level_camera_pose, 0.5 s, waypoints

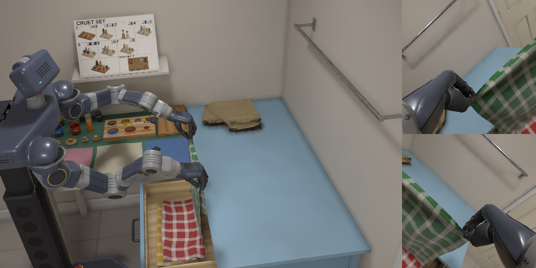R -54 1037 1176, 27 96 10, 90 -28 32, 0, tips 13 37 125, 21 51 126, 4 52 126, -13 47 121, -27 49 109. L -96 1037 1493, 29 96 -2, -96 29 7, 0, tips 17 -38 124, 22 -52 126, 5 -51 125, -12 -47 122, -28 -49 109. Base. Camera 2117, -3 57 82, 100 4 0
R487759544527596510590472532000t500500500i500500500m500500500r500500500l500500500 L476759623529596498404529507000t500500500i500500500m500500500r500500500l500500500 B500500500

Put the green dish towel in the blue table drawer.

R455796540508600503592492539001t506538480i498478489m501488493 L444796619508600499401508513000t503463480i496524488m500511494l500499500
